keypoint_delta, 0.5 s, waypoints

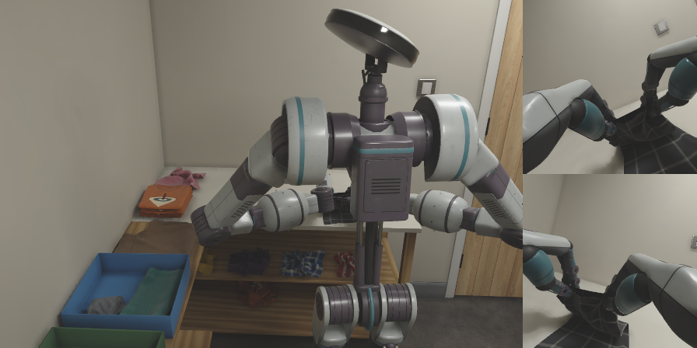R 377 903 1842, -51 67 54, -5 -65 76, 0, tips 20 47 154, 30 63 155, 6 60 154. L 272 904 1831, 16 75 64, 7 64 -77, 0, tips 22 -48 154, 30 -66 156, 5 -59 152. Base. Camera 1815, 0 41 91, 100 0 0

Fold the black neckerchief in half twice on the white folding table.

R502465555504517476505522479t506536484i498476489m500491495 L499466560503518469504523473t504464484i498526488m501507496 B500500500
